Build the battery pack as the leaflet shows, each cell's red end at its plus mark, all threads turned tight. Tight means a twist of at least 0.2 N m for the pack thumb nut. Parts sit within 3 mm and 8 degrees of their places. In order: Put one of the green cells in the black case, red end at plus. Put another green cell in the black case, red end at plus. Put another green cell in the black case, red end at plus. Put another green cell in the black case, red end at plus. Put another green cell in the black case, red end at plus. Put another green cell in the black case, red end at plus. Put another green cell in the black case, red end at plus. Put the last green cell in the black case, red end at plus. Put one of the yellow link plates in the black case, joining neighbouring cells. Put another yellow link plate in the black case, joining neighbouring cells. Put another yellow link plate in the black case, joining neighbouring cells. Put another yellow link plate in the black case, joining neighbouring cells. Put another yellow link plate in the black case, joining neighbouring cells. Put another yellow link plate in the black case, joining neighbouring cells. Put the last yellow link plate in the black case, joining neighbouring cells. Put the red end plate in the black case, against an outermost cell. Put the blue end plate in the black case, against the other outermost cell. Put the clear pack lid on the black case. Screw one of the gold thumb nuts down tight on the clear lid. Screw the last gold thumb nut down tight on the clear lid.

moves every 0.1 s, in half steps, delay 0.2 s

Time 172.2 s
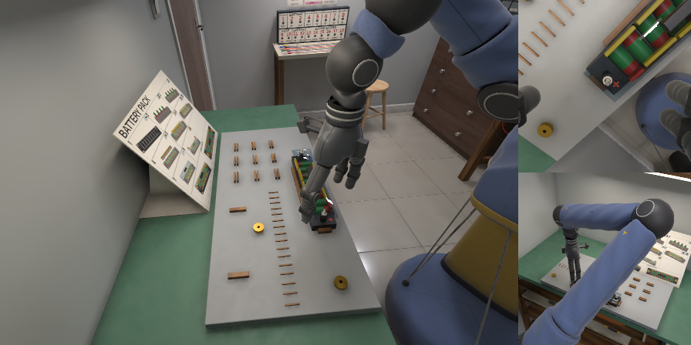C540 R533595342500600501566499575115t500428677i515566678m485566678e562473443

R506512442498444500500t500508500i500488500m500489500e466522458
R506512442498444500500t500509500i500488500m500489500e464526456
R508512442500444502500t500509500i500488500m500488500e464528456
R506512442500444502500t500509500i500488500m500488500e471522453
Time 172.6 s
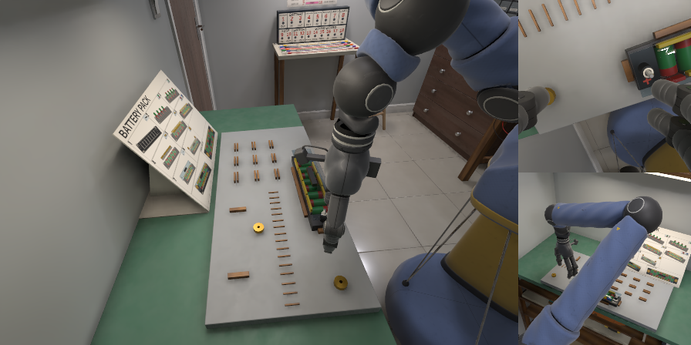C540 R533598330500600501528499596092t500437677i515552678m485553678e555476433

R506512440498442500500t500509500i500488500m500488500e466530454
R508516441498442500500t500509500i500488500m500488500e469528453
R505522446500446500500t500511500i500488500m500487500e479516450
R507528454500454500500t500512500i500494500m500489500
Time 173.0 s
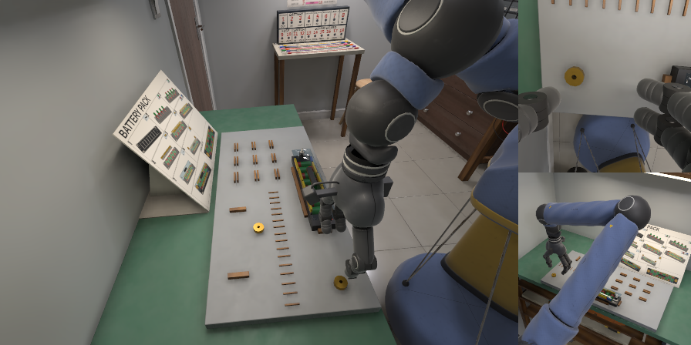C540 R534601317500600500485500599068t500448677i515538678m485539678e548481421

R506534464498466500500t500512500i500494500m500494500
R504530480498480500500t500513500i500496500m500496500
R503522492t500513500
R502510500t500504499i500496499m500496499
